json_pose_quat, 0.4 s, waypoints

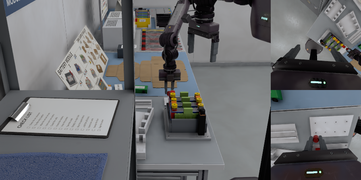R 342 -422 78, 0 0 -100, -86 51 0, 21. L 512 -6 439, 0 0 -100, 0 -100 0, 110. Base. Camera 1296 849 829, -46 -78 -42, -86 51 -2
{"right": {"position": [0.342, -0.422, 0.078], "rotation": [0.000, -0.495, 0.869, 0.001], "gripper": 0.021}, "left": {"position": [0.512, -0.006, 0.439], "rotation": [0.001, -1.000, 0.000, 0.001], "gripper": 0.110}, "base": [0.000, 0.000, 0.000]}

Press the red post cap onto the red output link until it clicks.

{"right": {"position": [0.365, -0.379, 0.157], "rotation": [-0.002, -0.488, 0.873, -0.001], "gripper": 0.010}, "left": {"position": [0.511, -0.006, 0.439]}}
